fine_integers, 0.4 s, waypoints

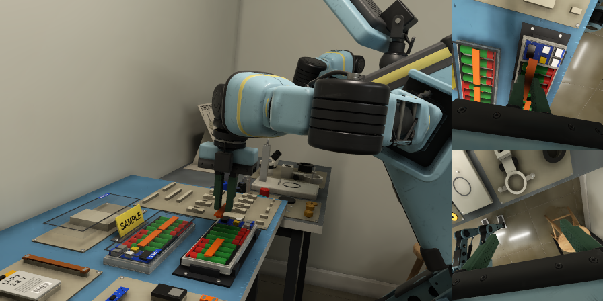R 305 -546 205, 0 0 -100, 0 -100 0, 110. L 395 384 76, 0 0 -100, -99 -14 0, 13. Base. Camera 80 1152 341, 38 -91 -18, -91 -40 9
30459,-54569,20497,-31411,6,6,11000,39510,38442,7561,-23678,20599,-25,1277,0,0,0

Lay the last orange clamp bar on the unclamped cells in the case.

30477,-54569,20488,-31418,7,11,11000,37327,40455,5738,-23685,20606,54,700,8,2,-1
